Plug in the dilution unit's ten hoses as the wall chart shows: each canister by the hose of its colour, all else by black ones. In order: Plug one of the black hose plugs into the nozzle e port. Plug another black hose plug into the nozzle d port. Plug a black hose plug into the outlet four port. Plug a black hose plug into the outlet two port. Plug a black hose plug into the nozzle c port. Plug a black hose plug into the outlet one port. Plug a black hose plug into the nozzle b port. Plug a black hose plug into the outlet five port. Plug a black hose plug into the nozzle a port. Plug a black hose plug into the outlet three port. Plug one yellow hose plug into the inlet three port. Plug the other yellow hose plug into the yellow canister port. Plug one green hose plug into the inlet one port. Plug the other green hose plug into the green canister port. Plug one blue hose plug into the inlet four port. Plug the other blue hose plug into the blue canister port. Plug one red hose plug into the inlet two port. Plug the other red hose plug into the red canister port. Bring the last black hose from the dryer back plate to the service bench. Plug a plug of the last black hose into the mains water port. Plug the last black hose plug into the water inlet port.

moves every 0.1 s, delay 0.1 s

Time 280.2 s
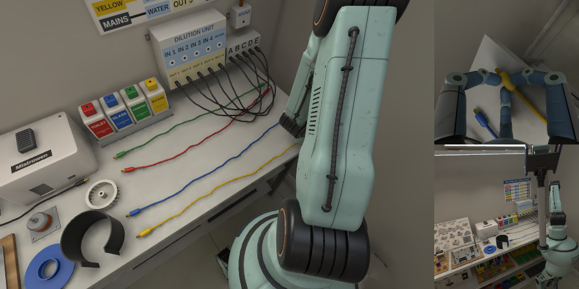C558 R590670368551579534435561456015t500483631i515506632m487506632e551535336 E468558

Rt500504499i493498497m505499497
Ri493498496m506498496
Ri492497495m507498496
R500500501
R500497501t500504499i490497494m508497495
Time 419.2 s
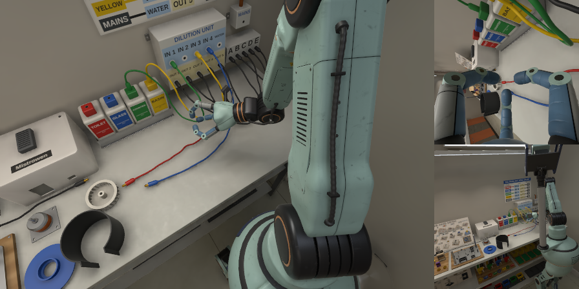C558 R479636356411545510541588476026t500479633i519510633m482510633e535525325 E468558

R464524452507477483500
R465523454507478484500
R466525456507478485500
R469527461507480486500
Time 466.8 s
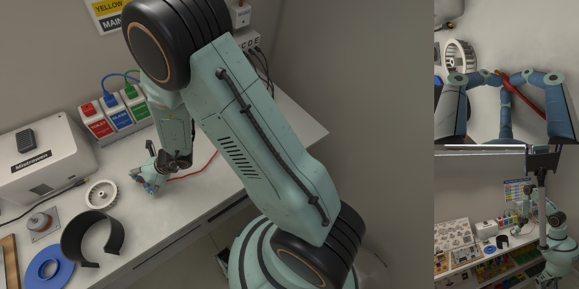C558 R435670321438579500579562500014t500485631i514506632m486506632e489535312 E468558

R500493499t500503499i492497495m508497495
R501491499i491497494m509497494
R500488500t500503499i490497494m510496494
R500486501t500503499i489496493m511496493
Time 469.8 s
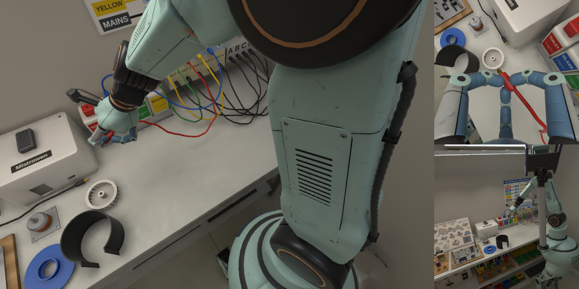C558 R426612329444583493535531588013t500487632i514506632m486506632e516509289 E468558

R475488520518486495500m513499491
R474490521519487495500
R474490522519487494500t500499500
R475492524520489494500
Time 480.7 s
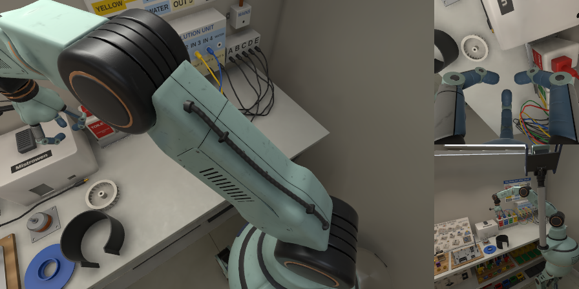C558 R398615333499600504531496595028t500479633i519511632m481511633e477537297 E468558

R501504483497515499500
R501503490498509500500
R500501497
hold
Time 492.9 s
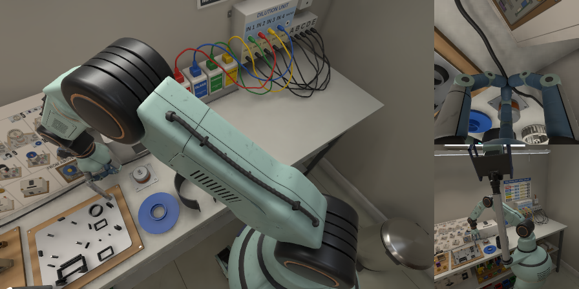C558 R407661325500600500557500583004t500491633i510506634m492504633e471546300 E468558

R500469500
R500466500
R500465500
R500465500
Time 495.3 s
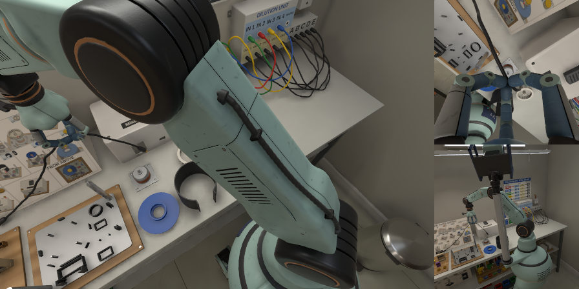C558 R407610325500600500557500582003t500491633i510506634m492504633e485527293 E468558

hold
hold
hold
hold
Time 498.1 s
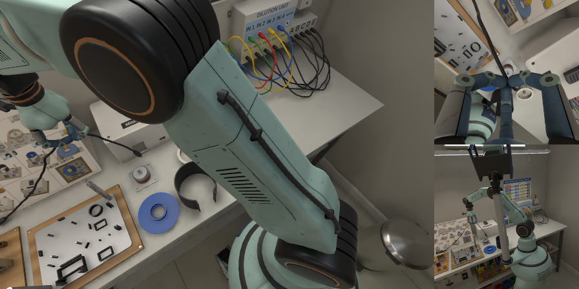C558 R407610325500600500557500582003t500491633i510506634m492504633e485527293 E468558

hold
hold
hold
hold
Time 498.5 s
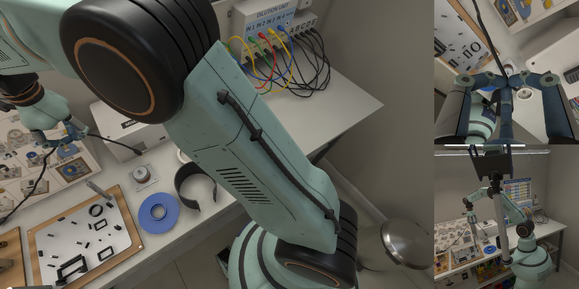C558 R407610325500600500557500582003t500491633i510506634m492504633e485527293 E468558

R500489500
R500477500501500501500
R500468500503500502500
R501464499505500503500
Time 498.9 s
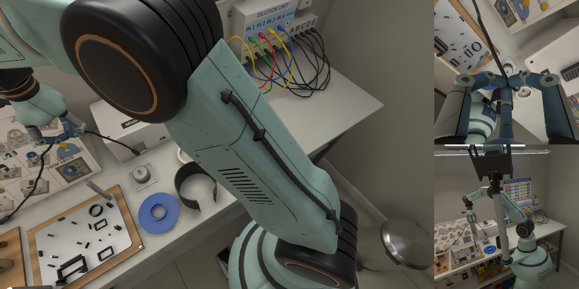C558 R407605325499600501557500582003t500491633i510506634m492504633e486526293 E468558

R500461499507500504500
R501461499507500504500
R501461499507500504500
R502461500507500504500
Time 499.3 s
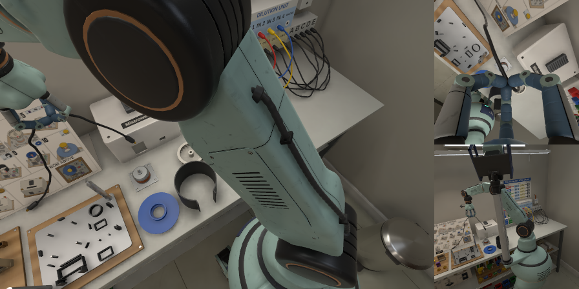C558 R407589325494599510557495582003t500491633i510506634m492504633e492520289 E468558

R502461500507500504500
R503461500507500504500
R503461499507500504500
R504461499507500504500
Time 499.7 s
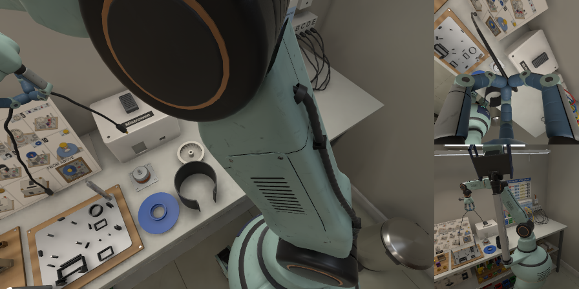C558 R408569326486597522557490581003t500491633i510506634m492504633e499515284 E468558

R505461500507500504500
R505461500507500504500
R506462500507500504500
R506461500507500504500
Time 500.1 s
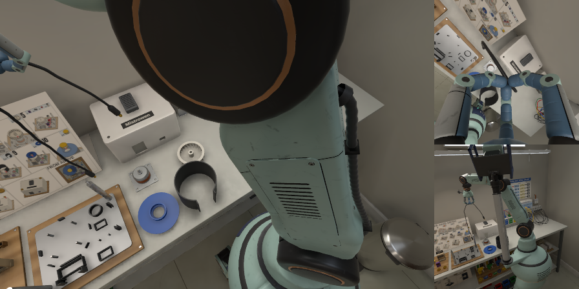C558 R410552326480593532558485580003t500491633i510506634m492504633e504511281 E468558

R507463500507500504500
R507464500507500504500
R507466501506500504500
R506471501505500503500
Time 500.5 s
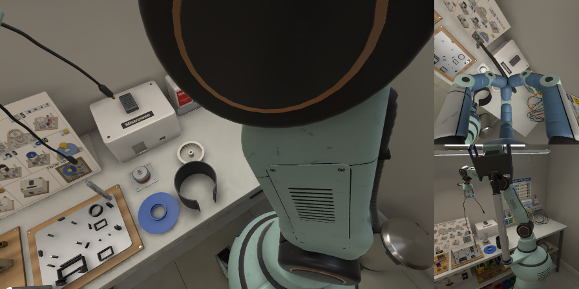C558 R413537326475588540559481578003t500491633i510506634m492504633e508510279 E468558

R505477500505500502500
R503483500504500502500
R502490500
hold
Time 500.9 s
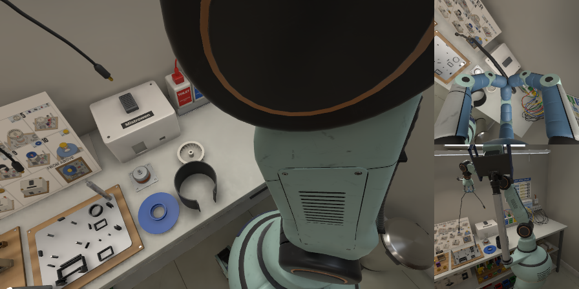C558 R415526326472584546560478577003t500491633i510506634m492504633e510509278 E468558

hold
hold
R500500500
hold
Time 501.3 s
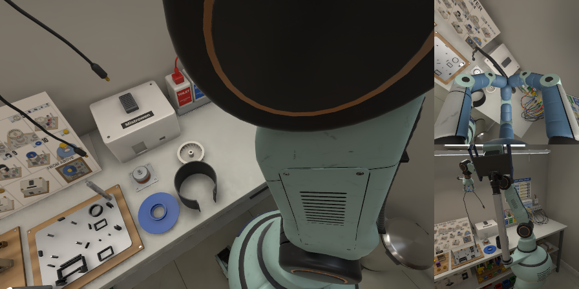C558 R415525326471584546560478577003t500491633i510506634m492504633e510509278 E468558

hold
hold
hold
hold
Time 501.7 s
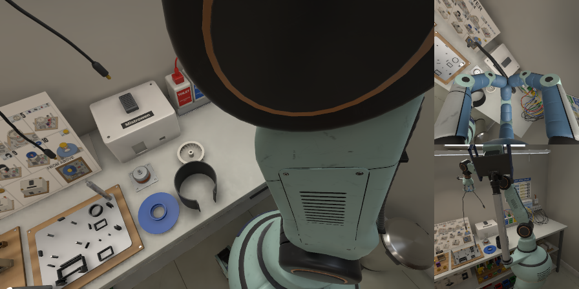C558 R415525326472584546560478577003t500491633i510506634m492504633e510509278 E468558

hold
hold
hold
hold
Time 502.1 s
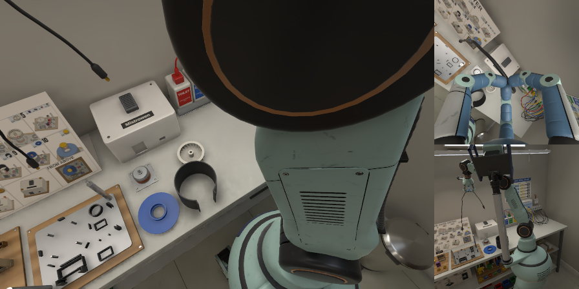C558 R415525326472584546560478577003t500491633i510506634m492504633e510509278 E468558

hold
hold
hold
hold
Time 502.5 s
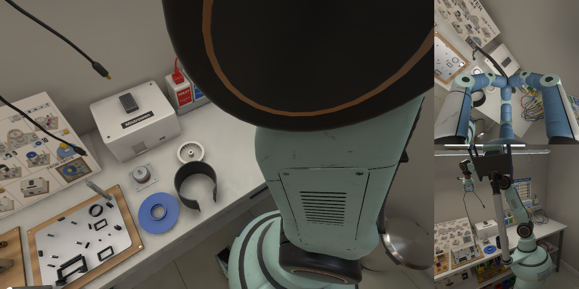C558 R415525326472584546560478577003t500491633i510506634m492504633e510509278 E468558

hold
hold
hold
hold
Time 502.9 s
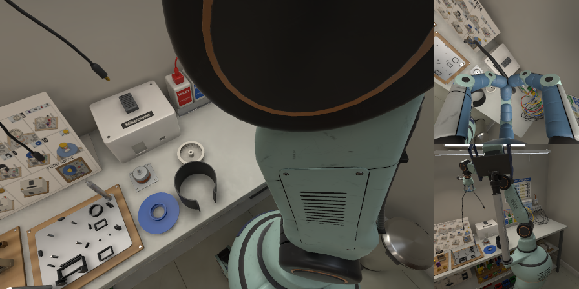C558 R415525326472584546560478577003t500491633i510506634m492504633e510509278 E468558

hold
hold
hold
hold
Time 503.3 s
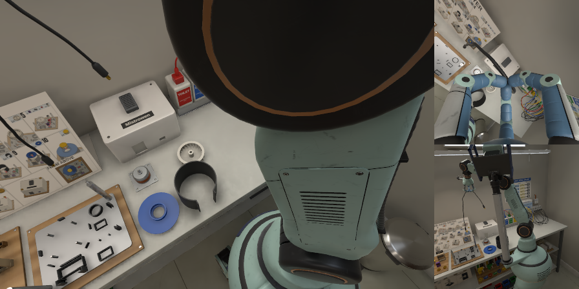C558 R415525326472584546560478577003t500491633i510506634m492504633e510509278 E468558

hold
hold
hold
hold
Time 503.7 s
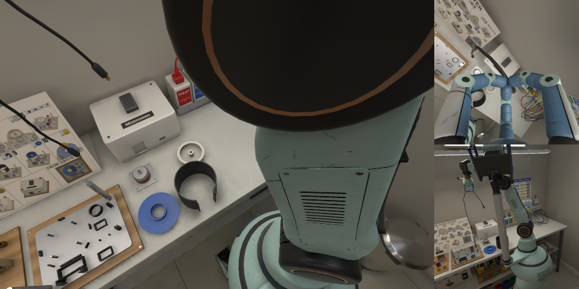C558 R415525326472584546560478577003t500491633i510506634m492504633e510509278 E468558

hold
hold
hold
hold
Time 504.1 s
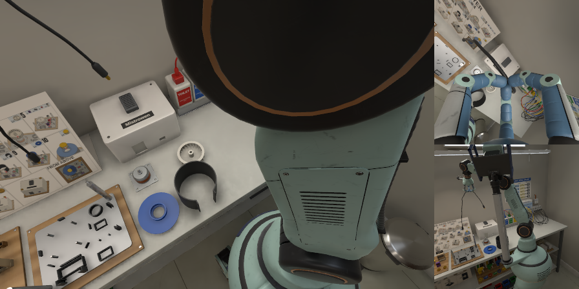C558 R415525326472584546560478577003t500491633i510506634m492504633e510509278 E468558

hold
hold
hold
hold
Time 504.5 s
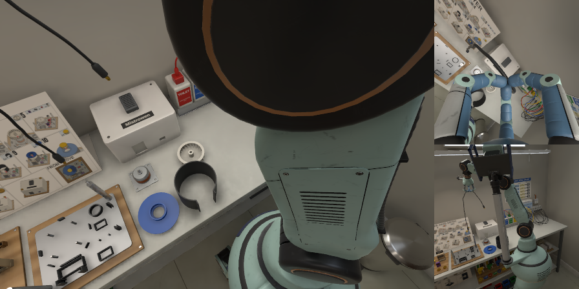C558 R415525326472584546560478577003t500491633i510506634m492504633e510509278 E468558

hold
hold
hold
B500499500
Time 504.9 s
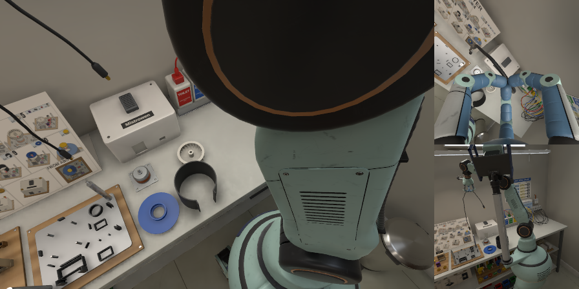C558 R415525326472584546560478577003t500491633i510506634m492504633e510509278 E468558

B500497500
B500494500
B500490500
B499486500
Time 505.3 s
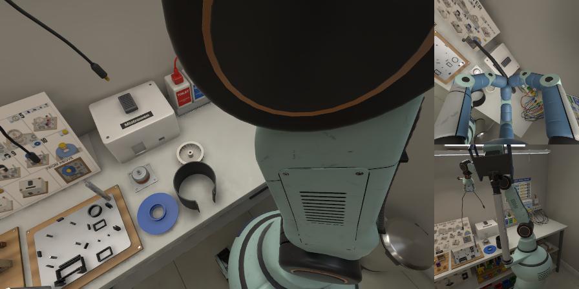C558 R415525326472584546560478577003t500491633i510506634m492504633e511509278 E468558

B499482500
B499478500
B499475500
B499473500
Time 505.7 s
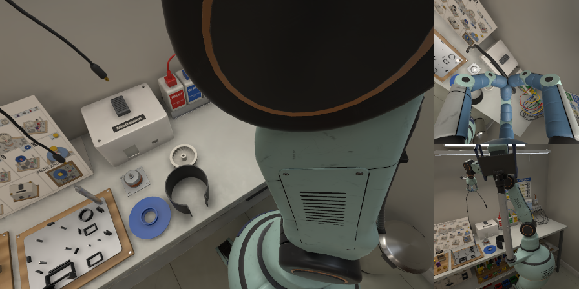C558 R415525326472584546560478577003t500491633i510506634m492504633e510509278 E468558

B499471500
B499467500
B499466500
B499464500
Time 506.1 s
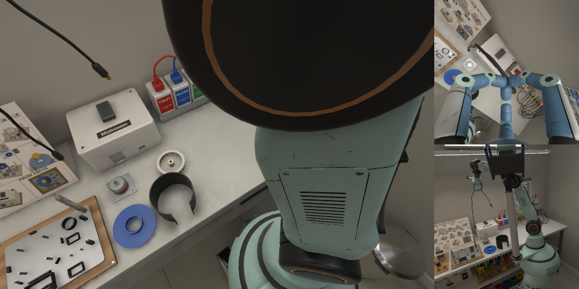C558 R415525326472584546560478577003t500491633i510506634m492504633e510509278 E468558

B499463500
B499463500
B499462500
B498463500
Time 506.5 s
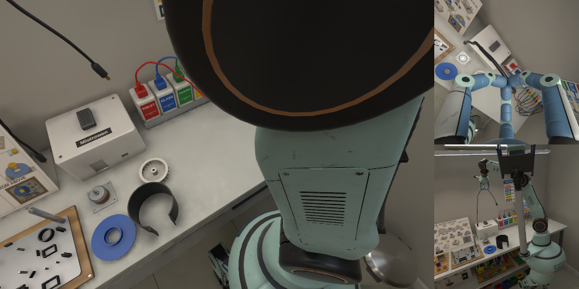C558 R415525326472584546560478577003t500491633i510506634m492504633e510509278 E468558

B498463500
B499465500
B499466500
B499467500
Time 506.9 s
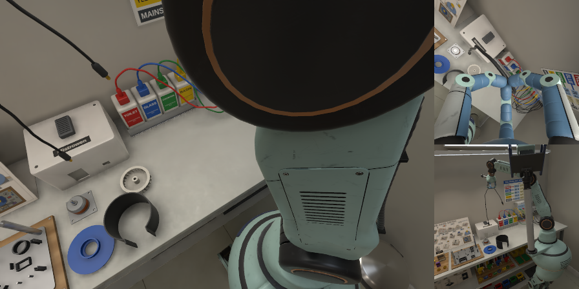C558 R415525326471584546560478577003t500491633i510506634m492504633e509509278 E468558

B499469500
B499472500
B499475500
B499478500
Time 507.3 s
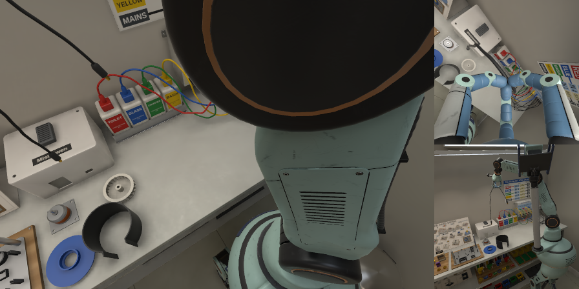C558 R415525326471584546560478577003t500491633i510506634m492504633e509509278 E468558

B500482500
B500485500
B499489500
B499492500
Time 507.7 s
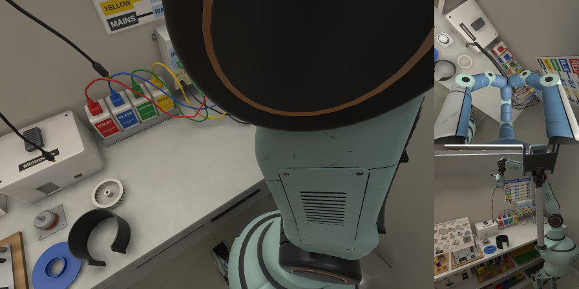C558 R415525326471584546560478577003t500491633i510506634m492504633e510509278 E468558

hold
hold
hold
hold
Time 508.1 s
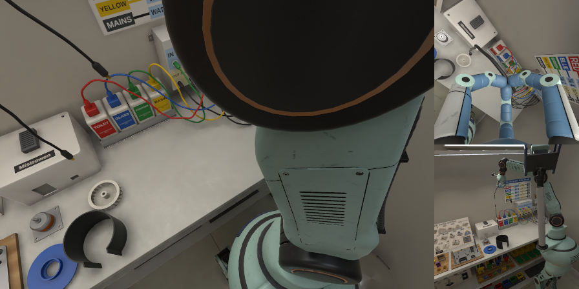C558 R415525326471584546560478577003t500491633i510506634m492504633e509509278 E468558

hold
hold
hold
hold
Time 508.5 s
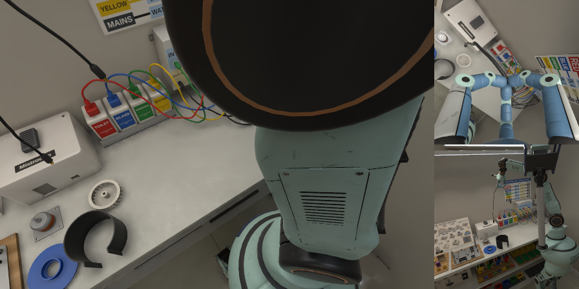C558 R415525326472584546560478577003t500491633i510506634m492504633e510509278 E468558

hold
hold
hold
hold
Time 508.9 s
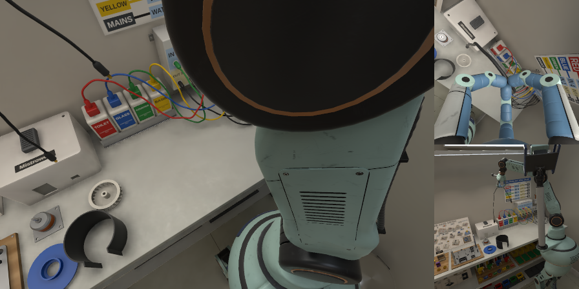C558 R415525326472584546560478577003t500491633i510506634m492504633e510509278 E468558

hold
hold
hold
hold
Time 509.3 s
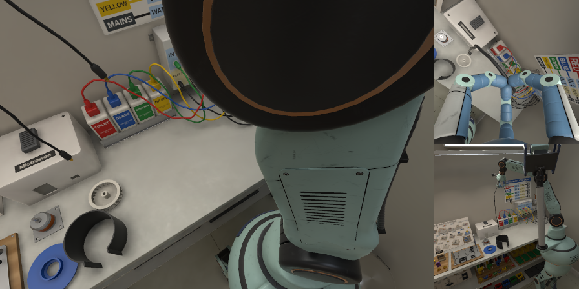C558 R415525326472584546560478577003t500491633i510506634m492504633e510509278 E468558

hold
hold
hold
hold
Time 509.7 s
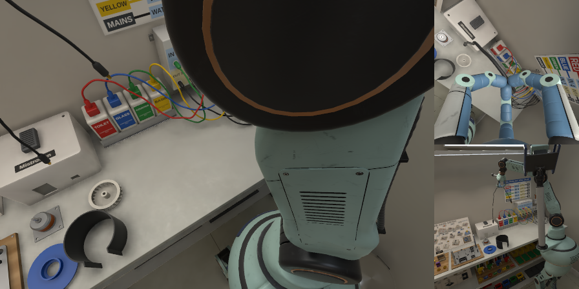C558 R415525326472584546560478577003t500491633i510506634m492504633e510509278 E468558

hold
hold
hold
hold
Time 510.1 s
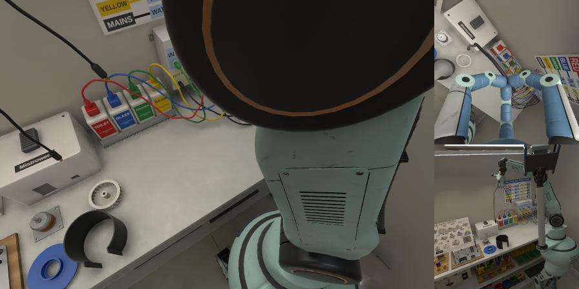C558 R415525326472584546560478577003t500491633i510506634m492504633e510509278 E468558

hold
hold
hold
hold
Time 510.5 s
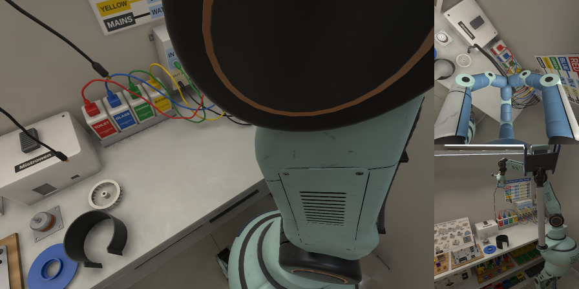C558 R415525326472584546560478577003t500491633i510506634m492504633e510509278 E468558

hold
hold
hold
hold
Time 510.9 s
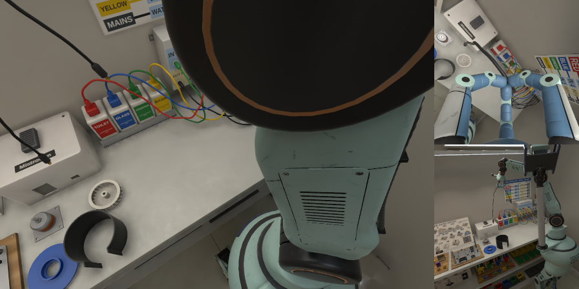C558 R415525326472584546560478577003t500491633i510506634m492504633e510509278 E468558

hold
hold
hold
hold
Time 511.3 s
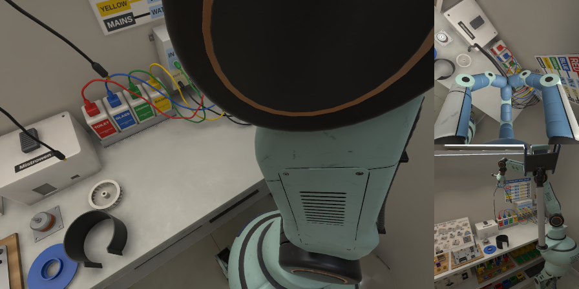C558 R415525326472584546560478577003t500491633i510506634m492504633e510509278 E468558

hold
hold
hold
hold
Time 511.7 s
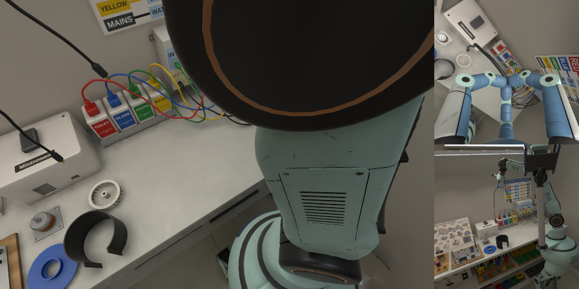C558 R415525326472584546560478577003t500491633i510506634m492504633e510509278 E468558

R509501501499500499500
R518503501497499498500
R524503501496499498500
R528504502495499497500
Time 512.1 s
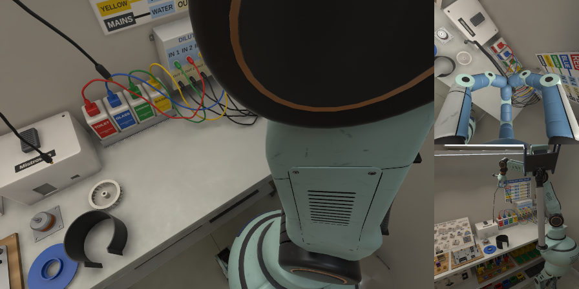C558 R419526327473585544559479578003t500491633i510506634m492504633e513508278 E468558

R533506503494499496500
R537507502494499495500
R542510502493499495500
R546514501492499495500
